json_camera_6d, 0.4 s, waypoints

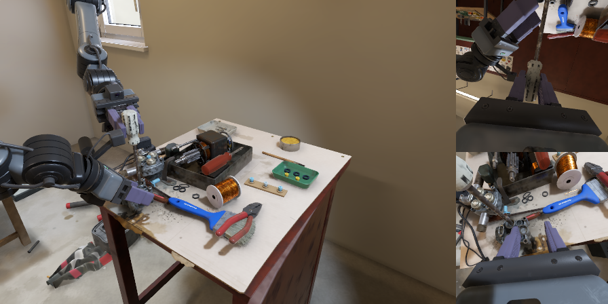R -197 90 641, 45 36 82, 76 33 -56, 50. L -209 -52 627, 56 60 -57, 81 -27 52, 28. Base. Camera 440, 1 -88 -47
{"right": {"position": [-0.197, 0.090, 0.641], "rotation": [0.470, -0.874, 0.126, 0.758, 0.326, -0.564], "gripper": 0.050}, "left": {"position": [-0.209, -0.052, 0.627], "rotation": [-0.160, 0.754, 0.637, 0.812, -0.266, 0.519], "gripper": 0.028}, "base": [0.000, 0.000, 0.000]}

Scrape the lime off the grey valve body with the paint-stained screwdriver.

{"right": {"position": [-0.199, 0.096, 0.643], "rotation": [0.471, -0.871, 0.142, 0.757, 0.316, -0.572], "gripper": 0.050}, "left": {"position": [-0.201, -0.052, 0.634], "rotation": [-0.161, 0.753, 0.638, 0.812, -0.266, 0.519], "gripper": 0.000}, "base": [0.000, 0.000, 0.000]}
